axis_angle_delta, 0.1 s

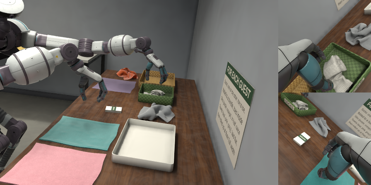R 791 -262 931, 0 0 -100, 95 31 0, 49, tips 21 23 153, 30 93 154, 6 93 154. L 1066 213 924, 0 0 -100, -94 34 0, 79, tips 22 -8 153, 30 -108 155, 6 -108 155. Base. Camera 1146 -1434 1402, -10 94 -33, 99 14 9

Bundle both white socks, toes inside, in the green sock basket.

right position: 0.0 0.1 0.1; rotation: -0.97 -0.25 0.00 0.1; gripper: 4.9; thumb: 0.0 0.0 0.0; index: 0.0 0.0 0.0; middle: 0.0 0.0 0.0
left position: -1.8 1.9 1.0; rotation: -0.67 0.72 -0.18 0.3; gripper: 7.9; thumb: 0.0 0.0 0.0; index: 0.0 0.0 0.0; middle: 0.1 0.0 0.0
base: 0.0 0.0 0.0
